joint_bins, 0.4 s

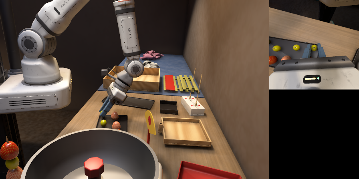R joints 22 41 129 -19 44 -5, 298 -152 31, -57 -1 -82, -1 100 0, 24. Torso joints 546. Camera 222 -904 411, 25 90 -35, 97 -26 3

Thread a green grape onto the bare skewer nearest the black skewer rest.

107 106 122 124 144 107 52 128
